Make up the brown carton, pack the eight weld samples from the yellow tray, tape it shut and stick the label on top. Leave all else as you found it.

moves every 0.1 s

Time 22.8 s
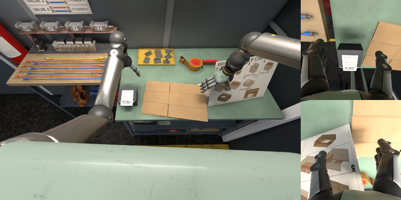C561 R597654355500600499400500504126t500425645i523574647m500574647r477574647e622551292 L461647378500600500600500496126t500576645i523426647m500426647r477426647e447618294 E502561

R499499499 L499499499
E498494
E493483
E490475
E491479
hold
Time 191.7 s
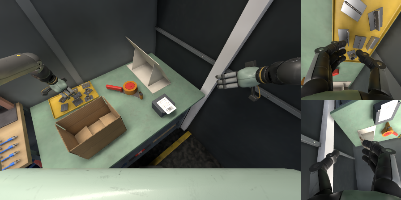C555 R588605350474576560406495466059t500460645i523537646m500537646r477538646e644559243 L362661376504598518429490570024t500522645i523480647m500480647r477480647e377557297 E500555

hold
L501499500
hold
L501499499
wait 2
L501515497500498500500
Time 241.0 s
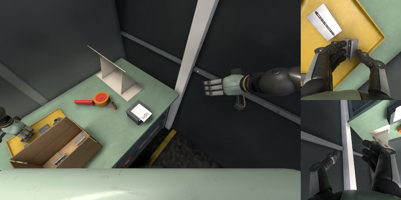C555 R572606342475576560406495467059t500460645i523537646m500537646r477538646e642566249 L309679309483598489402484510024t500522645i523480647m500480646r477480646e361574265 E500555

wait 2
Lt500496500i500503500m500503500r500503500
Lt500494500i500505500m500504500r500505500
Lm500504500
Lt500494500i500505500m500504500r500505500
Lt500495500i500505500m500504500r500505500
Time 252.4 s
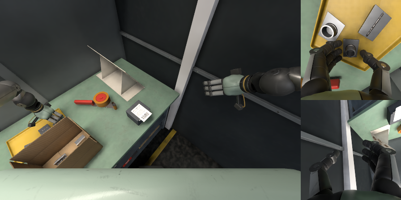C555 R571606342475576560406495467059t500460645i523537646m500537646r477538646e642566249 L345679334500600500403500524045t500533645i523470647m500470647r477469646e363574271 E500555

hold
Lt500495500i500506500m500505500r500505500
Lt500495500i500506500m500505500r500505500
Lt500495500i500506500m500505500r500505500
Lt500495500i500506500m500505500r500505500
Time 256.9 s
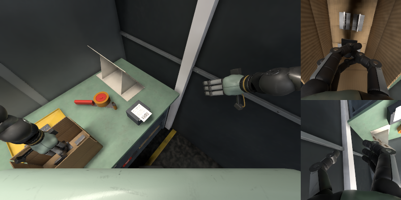C555 R571606342475576561406495467059t500460645i523537646m500537646r477538646e642567250 L390655286500600500421500562019t500509642i523516638m500473648r477512638e353542235 E500555

L490551506
L488548508
L492540505
L498529501
L500518499t500482491m500538483
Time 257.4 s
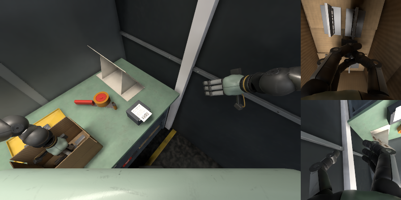C555 R572606342475576560406495467059t500460645i523537646m500537646r477538646e642566249 L386677288500600500421500562019t500510642i523516638m500473648r477512638e353556242 E500555

L500509499
L501503499
hold
hold
L501501499t500485493m500525492
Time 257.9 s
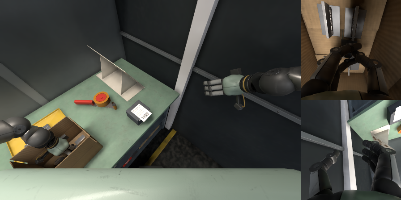C555 R571606342475576560406495467059t500460645i523537646m500537646r477538646e642566250 L386678289500600500421500562019t500511643i523516638m500474648r477512638e353557243 E500555

Lt500495498m500510498
Lt500500499m500500501
Lt500500499i500499500m500499500r500499500
Lt500500499i500498500m500499500r500498500
Lm500499499
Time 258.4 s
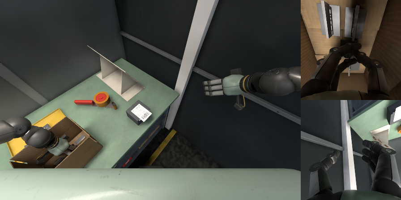C555 R571606342475576560406495467059t500460645i523537646m500537646r477538646e642567250 L386679289500600500421500562024t500514644i523515638m500472648r477511638e353558243 E500555

Lt500502500i500496501m500498500r500496501
Lt500507500i500487504m500495499r500487504
Lt500513501i500477507m500493499r500476507
Lt500515501i500469507m500491499r500471507
Lt500514501m500491500r500475505
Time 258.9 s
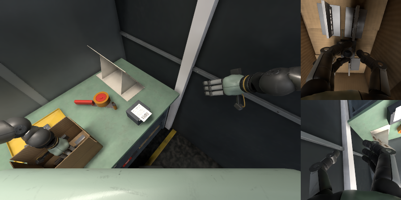C555 R571606342475576561406495467059t500460645i523537646m500537646r477538646e642566250 L386679289500600500421500562044t500526644i523489645m500464647r477486645e353558243 E500555

Lt500511500i500477502m500492499r500475502
Lt500506500i500484501m500496499r500486500
Lm500499499r500493500
L499497500t500503500m500501500
L499485500m500502500
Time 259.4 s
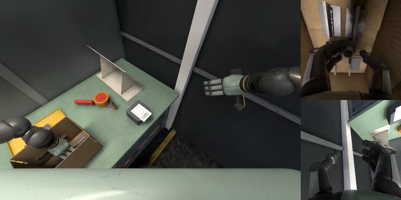C555 R571606342475576560406495467059t500460645i523537646m500537646r477538646e642566250 L386678288500600500421500562056t500532645i523470646m500459646r477469646e353557243 E500555

L501472499m500503500
L507461494m500503500
L513454490m500503500
L513450489t500499500m500503500
L509450492m500504500
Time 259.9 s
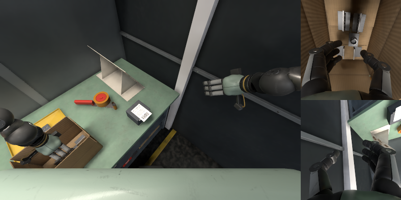C555 R571606342475576561406495467059t500460645i523537646m500537646r477538646e642566250 L391655285500600501421499562053t500534645i523470646m500463646r477469646e353544237 E500555

L504449496
L500448500m500504500e503480480
L494451505502500499500
L489456509504501499500m500503500
L483464513509501499500
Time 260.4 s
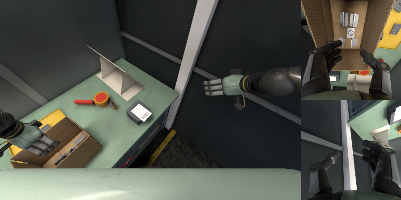C555 R571606342475576561406495467059t500460645i523537646m500537646r477538646e642567250 L388629288500600505422497563048t500533645i523470646m500468646r477469646e356531225 E500555

L478473518514502498500
L471483524515503499500m500501500
L467491528513504500500
L463496532512505500500
L462498533511505500500
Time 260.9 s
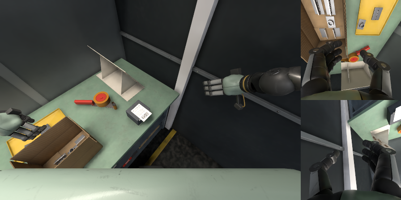C555 R572606342475576560406495467059t500460645i523537646m500537646r477538646e642567250 L371623304503596529427482565047t500533645i523470646m500469646r477469646e360525214 E500555

L461499534510505500500
L464502531509505501500
L470510526505504501500
L478520519500503502500
L487533513493502502500
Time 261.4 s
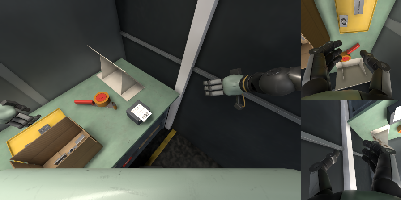C555 R572606342475576561406495467059t500460645i523537646m500537646r477538646e642567250 L355629318505593536432477570047t500533645i523470646m500469646r477469646e356531222 E500555

L495543507487501502500
L499549503484500503500
L500550501483500503500
L501550500483500503500
L502547500484500503500
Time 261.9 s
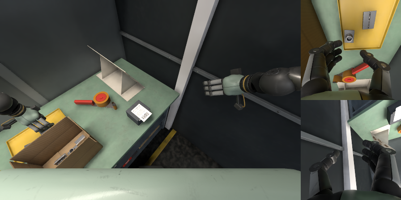C555 R572606342475576561406495467059t500460645i523537646m500537646r477538646e642566250 L354657319501600506433496574047t500533645i523470646m500469646r477469646e353554244 E500555

L502528499490500502500
L502508499
L501499498
hold
L500502499
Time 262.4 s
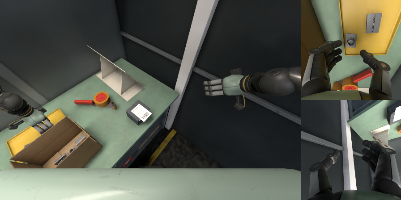C555 R571606342475576561406495467059t500460645i523537646m500537646r477538646e642566250 L354661319500600501433500574047t500533645i523470646m500469646r477469646e354562251 E500555

L500516500499499501500
L501531499
L501535499
L500530498e504511508
L500521499
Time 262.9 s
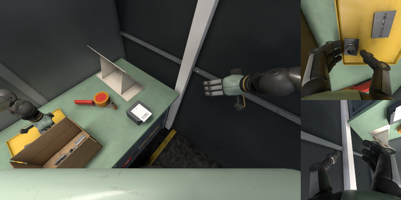C555 R572606342475576560406495467059t500460645i523537646m500537646r477538646e642566249 L354677319500600499432500574047t500533645i523470646m500469646r477469646e356569255 E500555

L500511499
L501505498
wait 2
Lt500499500i500501500m500501500r500501500
Lt500496500i500504500m500505500r500504500
hold
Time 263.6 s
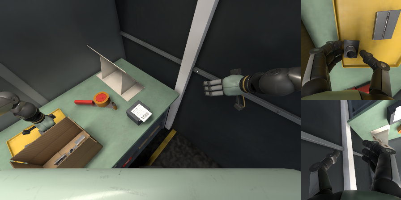C555 R571606342475576560406495467059t500460645i523537646m500537646r477538646e642566249 L354679319499600500432500574043t500532645i523472646m500471646r477471646e357570255 E500555

Lt500496500i500504500m500505500r500504500
Lt500496500i500504500m500505500r500504500
Lt500496500i500504500m500504500r500504500
Lt500496500i500504500m500504500r500504500
Lt500496500i500504500m500504500r500504500
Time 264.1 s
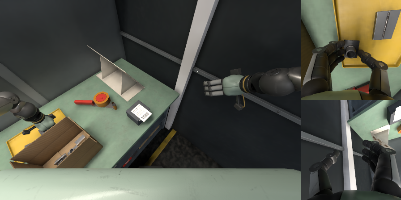C555 R571606342475576561406495467059t500460645i523537646m500537646r477538646e642566249 L354679319499600500432500574031t500526645i523477646m500477646r477477646e357570255 E500555

Lt500496500i500504500m500504500r500504500
Lt500496500i500504500m500504500r500504500
Lt500496500i500504500m500504500r500504500
Lt500496500i500504500m500504500r500504500
Lt500499500i500504500m500499500r500504500
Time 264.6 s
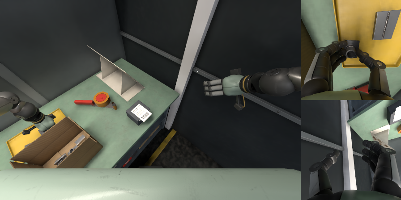C555 R571606342475576561406495467059t500460645i523537646m500537646r477538646e642566249 L354679319499600500432500574023t500522645i523483646m500481647r477482646e357570255 E500555

Lt500501500i500504500m500499500r500504500
Li500504500r500504500
Li500504500r500504500
Li500504500r500504500
Li500504500r500504500
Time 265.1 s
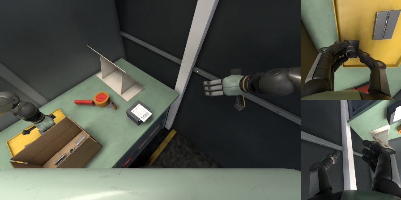C555 R571606342475576561406495467059t500460645i523537646m500537646r477538646e642566249 L354679319499600500432500574025t500523645i523489646m500480647r477488646e357570255 E500555

Li500504500r500504500
Li500504500r500504500
Li500504500r500504500
Li500504500r500504500
Li500499500m500501500r500499500
Lt500487496i500505498m500507498r500505498
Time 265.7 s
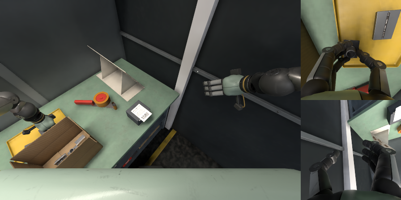C555 R571606342475576561406495467059t500460645i523537646m500537646r477538646e642566249 L354679319499600500432500574025t500523645i523494646m500480647r477493647e357570255 E500555

Lt500479492i500509495m500512496r500509495
Lt500484494i500507497m500509497r500507497
L501498499t500484494i500505498m500513496r500507497
L501491499t500483492i500504498m500517494r500507497
L501480499t500481491i500504498m500518493r500508496
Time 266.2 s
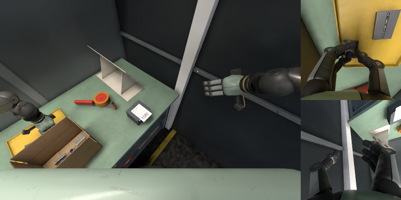C555 R571606342475576560406495467059t500460645i523537646m500537646r477538646e642566249 L354678319499600499432500574020t500516643i523502642m500479647r477496645e357570255 E500555

L501464499501500500500i500504498m500520492r500510496
L502451498502500499500t500482492
L504445496504499498500t500479490i500503499m500523491r500511495
L505445494505499498500t500476488i500504498m500526490
L505446495505499498500t500474486i500505498m500529488r500506497
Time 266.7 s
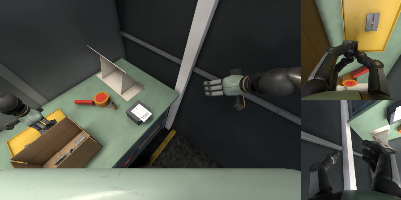C555 R571606342475576561406495467059t500460645i523537646m500537646r477538646e642566249 L355654318501600505432497573019t500514642i523507640m500477648r477504641e353556246 E500555

L505446495505500497500m500531486r500501500
L506448494505500497500t500477487i500504499m500536484r500499502
L507450493505499498500m500538483
L513460487503498498500
L520470481501497499500m500539482
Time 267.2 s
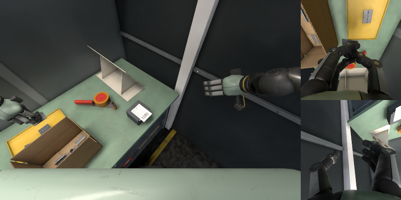C555 R572607342475576560406495467059t500460645i523537646m500537646r477538646e642566249 L360627314505599514430493571018t500510641i523512639m500475648r477506641e353540233 E500555

L529483474499496500500
L536493468497495500500e506477484
L539498465495494500500e506478489
L540501464495494500500t500479488m500540481r500498502
L538508467494495501500
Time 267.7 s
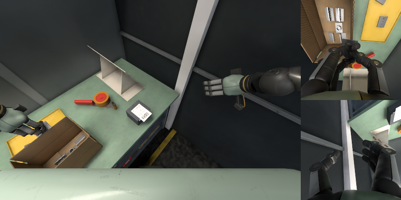C555 R572606342475576560406495467059t500460645i523537646m500537646r477538646e642567250 L378623298502600509424496565018t500510641i523512638m500475648r477506642e356529224 E500555

L535517469494496502500e498503509
L528529475494498501500e496506517
L521539481495499501500
L514546487t500479489i500501500m500541480r500497502
L509549491
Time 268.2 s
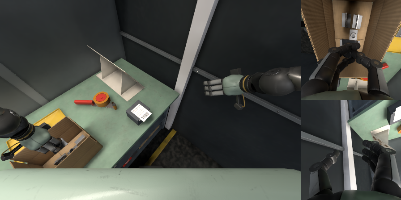C555 R571606342475576560406495467059t500460645i523537646m500537646r477538646e642567250 L392641286499600500421500561018t500510641i523513638m500475648r477506642e354536233 E500555

L506550492
L507550492
L510549491
L512547490t500478488m500542479r500496503
L509540492
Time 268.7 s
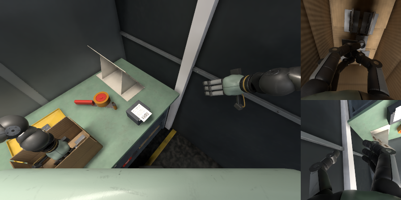C555 R571606342475576561406495467059t500460645i523537646m500537646r477538646e642566250 L396669281499600499421500561018t500510642i523513638m500475648r477506643e353553241 E500555

L503529496
L500518499
L500509499
L501504499
L501502499
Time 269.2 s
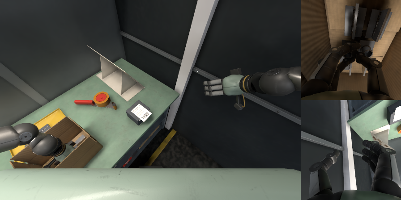C555 R571606342475576561406495467059t500460645i523537646m500537646r477538646e642567250 L397678281499600500421500561018t500510642i523513638m500475648r477506643e353559243 E500555

Lm500542479r500495503
hold
Lt500483492m500527490r500496502
Lt500494498m500512497r500499501
Lt500500499m500500501r500499500
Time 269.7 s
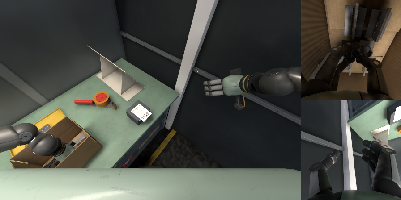C555 R571606342475576560406495467059t500460645i523537646m500537646r477538646e642567250 L397678281499600500421500561019t500511643i523513638m500475648r477506643e353559243 E500555

Lt500500499i500499500m500499500
Lt500500499i500498500r500498500
Lt500500499m500500499r500497500
Lt500502500i500496501m500498500r500494501
Lt500508501i500487504m500496499r500486502
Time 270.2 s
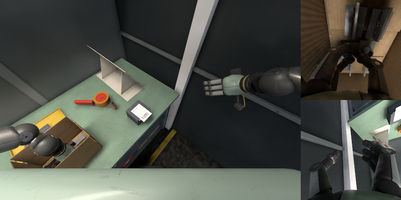C555 R571606342475576561406495467059t500460645i523537646m500537646r477538646e642566250 L397679281499600500421500561024t500514643i523511638m500472648r477505642e353560243 E500555

Lt500515501i500480505m500493498r500475503
Lt500516501i500477505m500492498r500468502
Lt500511502i500475505r500471501
Lt500506501i500480503m500493499r500478500
L502497498i500487502m500494499r500496501
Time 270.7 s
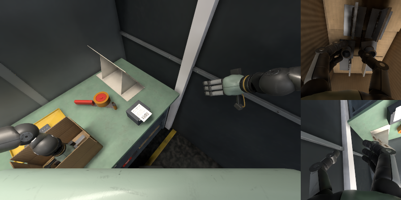C555 R572606342475576560406495467059t500460645i523537646m500537646r477538646e642566249 L397679281499600500421500561045t500529645i523481646m500466647r477469645e353560243 E500555

L502485498r500504501
L501472499r500507501
L494460504m500496500
L488453509t500499500i500499500
L487449510t500498500m500501500
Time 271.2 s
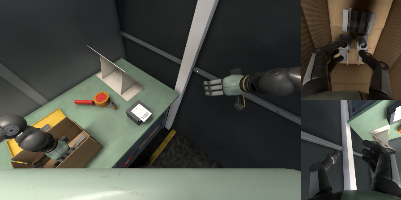C555 R571606342475576561406495467059t500460645i523537646m500537646r477538646e642566250 L394663283499600500421499561051t500530645i523475646m500461646r477474646e352548240 E500555

L490448507m500504500
L494447504m500505500
L495447502m500505500
L491451504502500499500m500504500e507472476
L486456507506500499500m500504500e510470469
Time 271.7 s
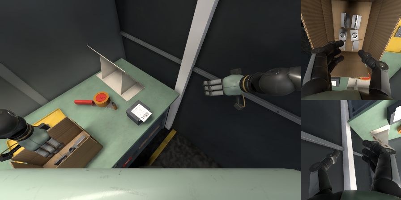C555 R571606342475576560406495467059t500460645i523537646m500537646r477538646e642567250 L390635286499600501421499562044t500528645i523474646m500467646r477474646e355531230 E500555

L478465511511500498500m500504500
L471475514515500498500
L463485518516500498500m500503500
L457492522515501498500m500503500
L454497524513501498500m500503500
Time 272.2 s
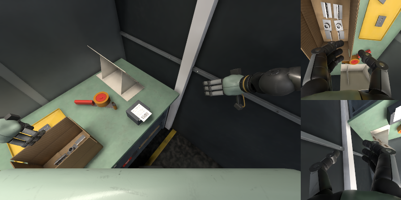C555 R571606342475576561406495467059t500460645i523537646m500537646r477538646e642567250 L373623296503597526421486560039t500528645i523474646m500471646r477474646e362519212 E500555

L454500524512501499500
L457507522509501500500
L461515520504501500500
L466526518497500501500
L470536517491500501500
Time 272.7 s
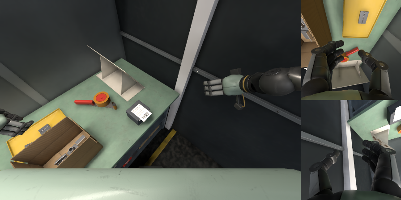C555 R572606342475576561406495467059t500460645i523537646m500537646r477538646e642567250 L351629309505593535422481560037t500528645i523474646m500473646r477474646e358526218 E500555

L472542517488500502500
L474543516487500503500
L474543516486500503500
L475543515486500502500
L477541513486500502500
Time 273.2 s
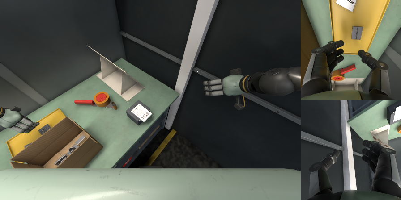C555 R572606342475576561406495467059t500460645i523537646m500537646r477538646e642566250 L335653317503599512423494563037t500528645i523474646m500473646r477474646e353552243 E500555

L479538512487501502500e514555555
L487526509491501502500e513533545
L495508505496500502500
hold
hold
